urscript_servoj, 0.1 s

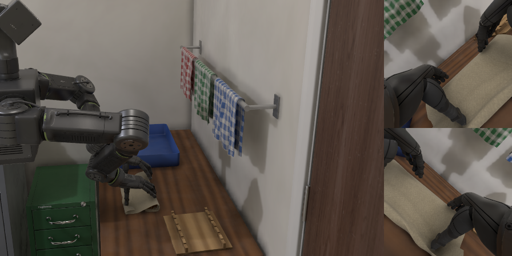R joints 90 13 -136 121 12 -80 138, 432 -18 25, 26 10 -96, 96 5 26, 81, tips 13 -8 104, 18 85 106, 3 87 106, -11 87 102, -23 85 87. L joints 71 51 -117 125 -9 -60 107, 452 121 26, 28 -15 -95, -93 19 -31, 81, tips 13 12 103, 18 -84 105, 3 -83 105, -11 -84 102, -23 -83 88. Torso joints 702. Base. Camera 205 -1436 781, 26 91 -33, 96 -27 2
servoj([1.5697, 0.2296, -2.3813, 2.1122, 0.2125, -1.4036, 2.4033]) # right
rq_move(0) # right
set_thumb([0.013, -0.008, 0.104]) # right
set_index([0.018, 0.085, 0.106]) # right
set_middle([0.003, 0.087, 0.106]) # right
set_ring([-0.011, 0.087, 0.102]) # right
set_little([-0.023, 0.085, 0.087]) # right
servoj([1.2423, 0.8849, -2.0438, 2.1810, -0.1642, -1.0444, 1.8622]) # left
rq_move(0) # left
set_thumb([0.013, 0.012, 0.103]) # left
set_index([0.018, -0.084, 0.105]) # left
set_middle([0.003, -0.083, 0.105]) # left
set_ring([-0.011, -0.084, 0.102]) # left
set_little([-0.023, -0.083, 0.088]) # left
set_torso([0.702])
set_base([0.000, 0.000, 0.0000])

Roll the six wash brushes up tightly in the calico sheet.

servoj([1.5665, 0.2281, -2.3780, 2.1262, 0.2171, -1.4181, 2.4029]) # right
rq_move(2) # right
set_thumb([0.013, -0.010, 0.104]) # right
set_index([0.018, 0.088, 0.105]) # right
set_middle([0.004, 0.088, 0.106]) # right
set_ring([-0.011, 0.089, 0.102]) # right
set_little([-0.023, 0.087, 0.087]) # right
servoj([1.2519, 0.8891, -2.0464, 2.1922, -0.1258, -1.0412, 1.8472]) # left
set_thumb([0.012, 0.017, 0.101]) # left
set_index([0.018, -0.087, 0.105]) # left
set_middle([0.003, -0.087, 0.105]) # left
set_ring([-0.011, -0.088, 0.102]) # left
set_little([-0.023, -0.087, 0.086]) # left
